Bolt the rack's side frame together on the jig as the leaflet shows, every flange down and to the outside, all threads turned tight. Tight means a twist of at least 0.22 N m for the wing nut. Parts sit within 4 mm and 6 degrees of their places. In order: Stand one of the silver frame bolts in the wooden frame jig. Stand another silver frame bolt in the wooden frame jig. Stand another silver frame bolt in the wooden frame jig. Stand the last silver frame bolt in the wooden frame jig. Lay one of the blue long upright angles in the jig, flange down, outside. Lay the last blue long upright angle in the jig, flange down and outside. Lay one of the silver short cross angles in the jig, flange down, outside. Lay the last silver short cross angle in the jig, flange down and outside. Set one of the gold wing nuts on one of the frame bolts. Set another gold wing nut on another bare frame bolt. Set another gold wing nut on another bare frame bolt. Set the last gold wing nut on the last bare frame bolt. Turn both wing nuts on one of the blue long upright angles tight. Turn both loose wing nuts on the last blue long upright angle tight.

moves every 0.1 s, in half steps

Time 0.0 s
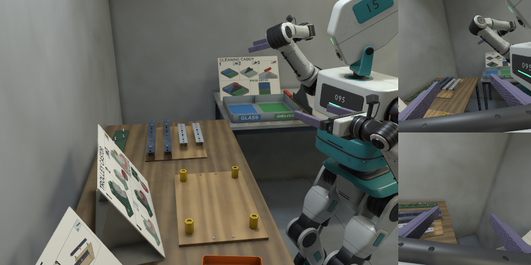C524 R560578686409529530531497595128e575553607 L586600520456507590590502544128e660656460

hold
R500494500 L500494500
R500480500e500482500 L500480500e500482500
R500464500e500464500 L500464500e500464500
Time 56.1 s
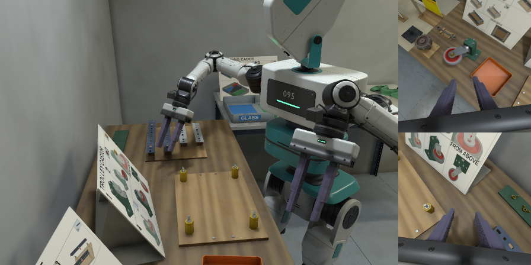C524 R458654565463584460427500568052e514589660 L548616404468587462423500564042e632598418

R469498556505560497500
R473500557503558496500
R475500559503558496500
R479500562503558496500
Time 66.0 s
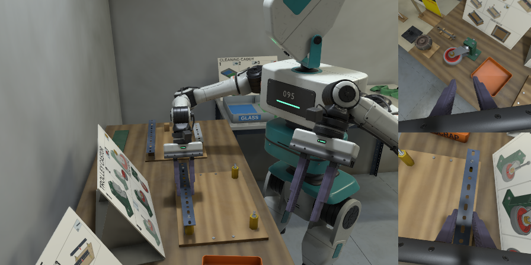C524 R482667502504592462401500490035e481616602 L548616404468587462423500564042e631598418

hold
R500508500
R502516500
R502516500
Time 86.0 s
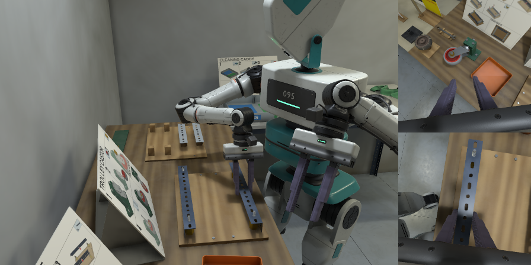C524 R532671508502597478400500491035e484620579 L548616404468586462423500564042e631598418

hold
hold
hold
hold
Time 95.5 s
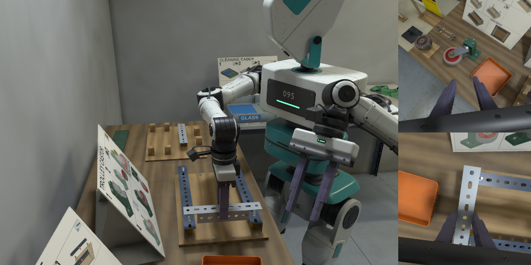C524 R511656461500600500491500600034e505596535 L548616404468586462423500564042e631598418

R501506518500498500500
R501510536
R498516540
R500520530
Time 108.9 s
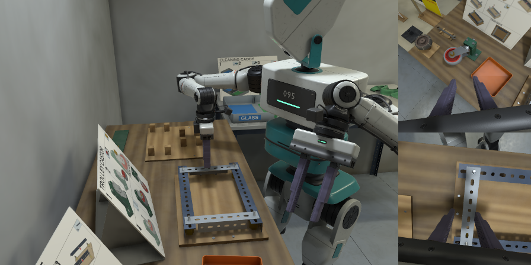C524 R500661548503600500500500400050e482603620 L548616404468587462423500564042e631598418

R445488581500550490500
R439498586498556488500
R433502585498558488500
R429502580498558490500
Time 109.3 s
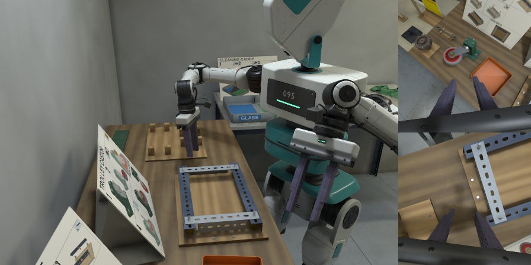C524 R486661567511599495458500409050e494599641 L548616404468586462423500564042e632598418

R427502572496558489500
R424504563493558491500
R419506553493560493500
R417506542493560493500
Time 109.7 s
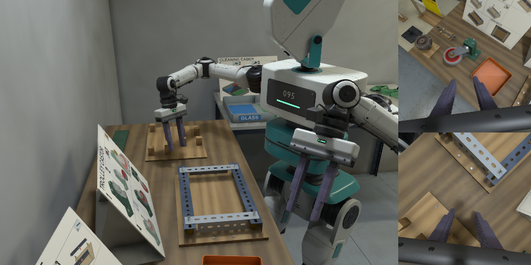C524 R469661580513598484423500436050e503595652 L548616404468586462423500564042e632598418

R412506531491558493500
R408508523491558495500
R403510512490558499500
R399510499488558500500
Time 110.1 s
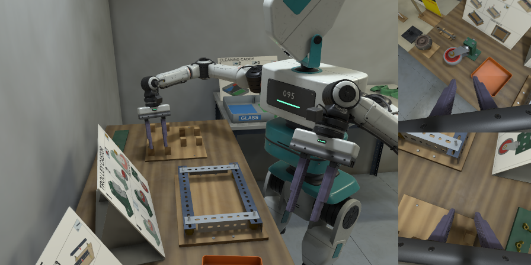C524 R449663584508595471403501476050e502596651 L548616404468586462423500564042e632598418

R395508488488560500500
R392510480488558500500e467510467
R391512474490554502500
R390510467491552505500
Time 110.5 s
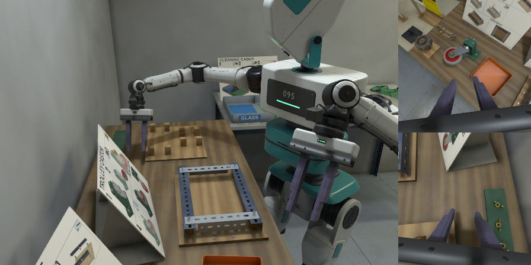C524 R425665580494593462402501518050e495598644 L548616404468586462423500564042e631598418

R392512464491554507500
R396512462491556507500
R406510466491550507500
R420508470493542507500
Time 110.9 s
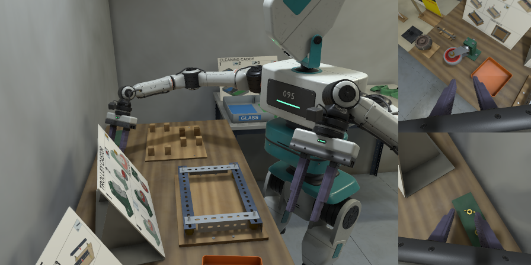C524 R404668573477589462416501554050e488602632 L548616404468586462423500564042e631598418

R453504479495524507500
R483500489
hold
R500500498502500500500
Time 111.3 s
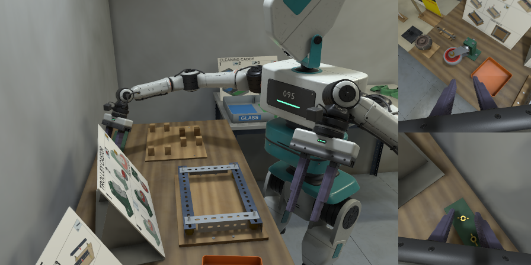C524 R400668571472588462420500560050e486603629 L548616404468586462423500564042e631598418

hold
hold
R502512500500492502500
R504524501498484502500
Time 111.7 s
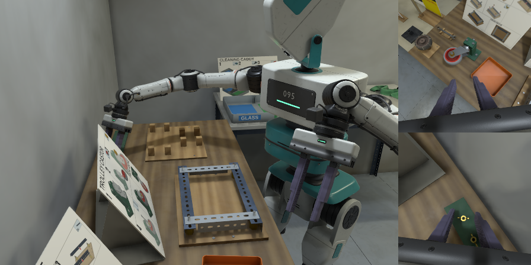C524 R400670571473588462417500556050e486604629 L548616404468586462423500564042e631598418

R502532500498488500500
R500530500500496500500
R500522498
R500514500
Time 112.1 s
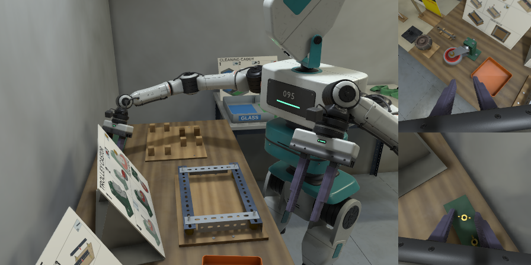C524 R400676571475588460415500553050e486606627 L548616404468586462423500564042e631598418

hold
hold
R502500500500500500460
R500500500500500500460
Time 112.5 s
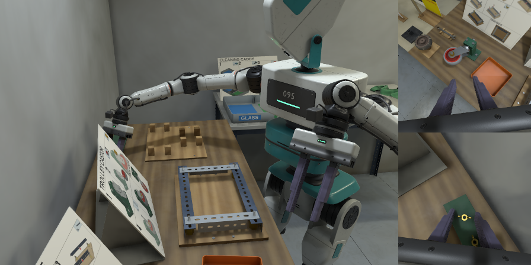C524 R400676571475588460415500553050e486606627 L548616404468586462423500564042e631598418

R500500500500500500460
hold
hold
hold
hold
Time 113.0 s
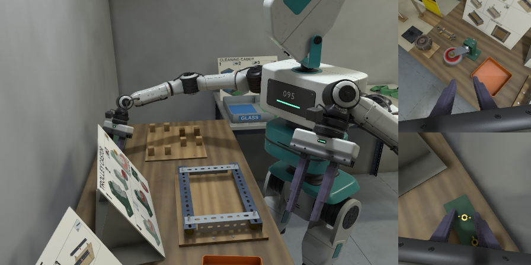C524 R400676571475588460415500553036e486606627 L548616404468586462423500564042e631598418

R500500500500500500464
hold
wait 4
R506472499
R516446498
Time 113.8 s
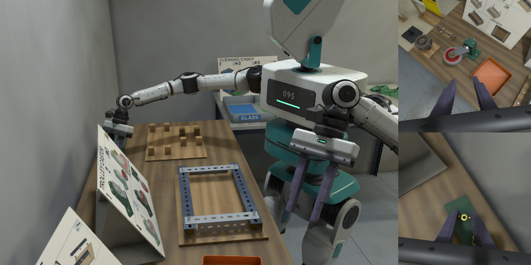C524 R401674571475588460415500553034e486605628 L548616404468587462423500564042e631598418

R547438495500498500500
R580448490500496500500
R597456486500494500500
R600460483498494498500
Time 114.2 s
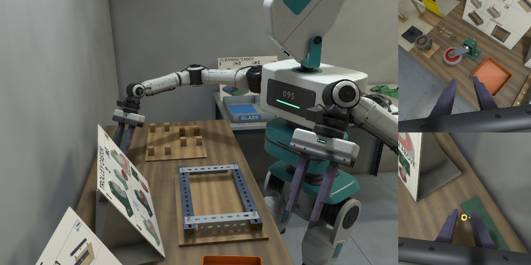C524 R416662569474588460414498552034e493600641 L548616404468587462423500564042e631598418

R601462477499494496500
R599464472500494498500
R598466464500494498500
R597470458498494498500
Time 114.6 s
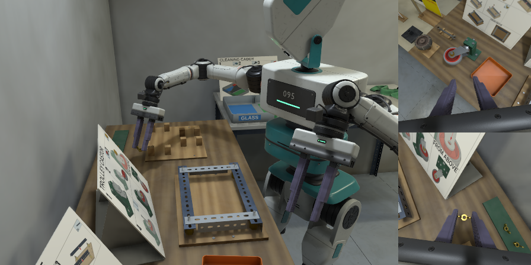C524 R437654563476588459413499549034e500596649 L548616404468587462423500564042e631598418

R594474451498494498500
R591474445500494498500
R590478441500494498500
R588480438498494498500
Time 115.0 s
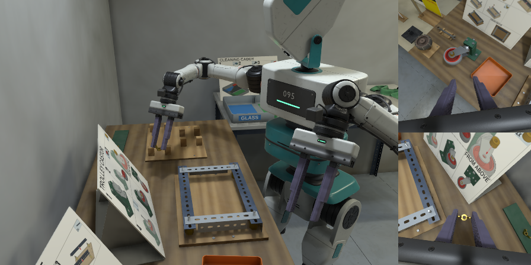C524 R457649552478588458411499545034e501595650 L548616404468587462423500564042e631598418

R586484436498494498500e472502472
R585486434500494498500e464500460
R583488430500494500500
R584492428500494500500
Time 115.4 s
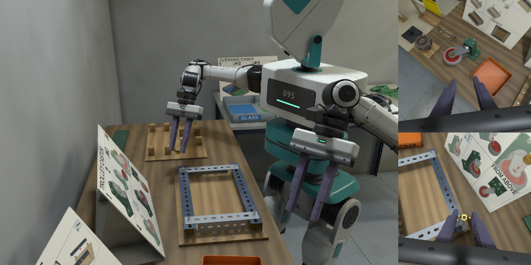C524 R476645538480588457409499541034e493596641 L548616404468586462423500564042e631598418

R582494427500492500500
R580496427498492498500
R578500425498494498500e457506398
R578502423500494500500e460498389
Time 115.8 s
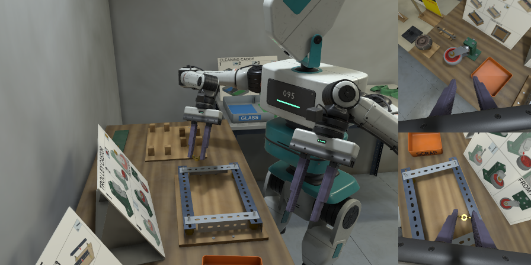C524 R494645522483588456407500537034e482598622 L548616404468586461423500564042e631598418

R576506422500494500500
R576508422498494500500
R574512422
R572514422498496500500
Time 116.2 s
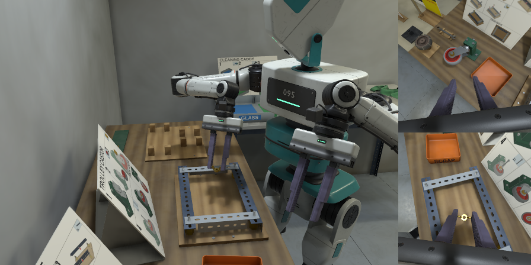C524 R510646505484588456406500534034e478600595 L548616404468587462423500564042e632598418

R572520422500494500500e509508384
R572524424500494500500e519508390
R572524424498494500500e530510393
R572526426498494500500
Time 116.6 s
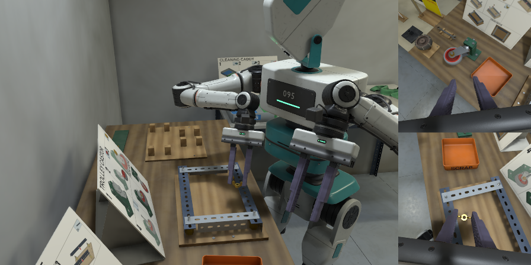C524 R526651488486588456405499530034e482602569 L548616404468587462423500564042e631598418

R563526433498494500500
R551522443
R531512468498498498500
R510504489
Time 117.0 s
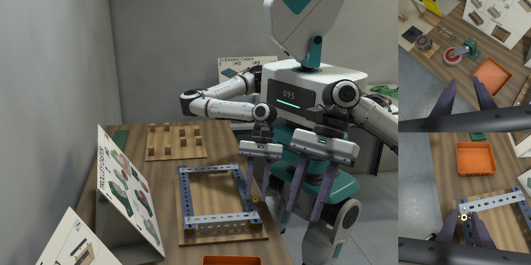C524 R537656476487588455404500527034e489604555 L548616404468587462423500564042e631598418

hold
R498500502
hold
hold
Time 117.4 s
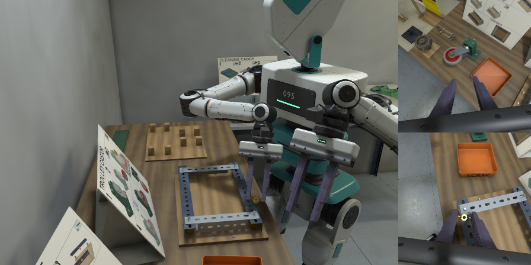C524 R537656476487588454404500527034e489605555 L548616404468586462423500564042e631598418

R494504483
R489510466502500500500
R491514468
R495514481
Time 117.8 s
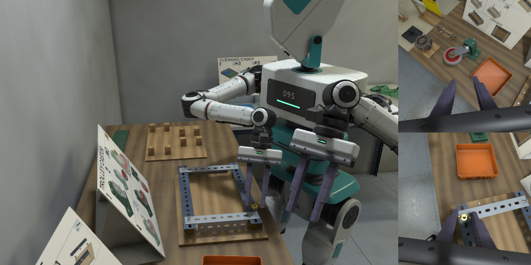C524 R535658470487589456404500527034e490605553 L548616404468587462423500564042e631598418

R497514491
R498514498
R500514500
R500512500
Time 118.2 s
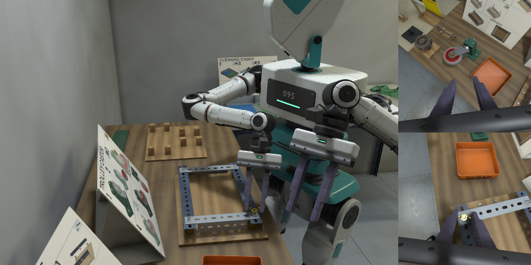C524 R535661470487588455404500527034e490607553 L548616404468586462423500564042e631598418

hold
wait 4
R500500502500500500516
hold
hold
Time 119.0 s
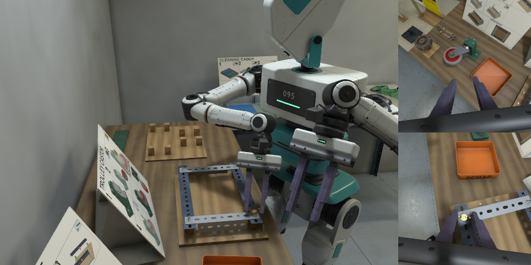C524 R535662470487588455404500527038e491607553 L548616404468587462423500564042e631598418

hold
hold
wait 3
R498470502
R492444511500502500500
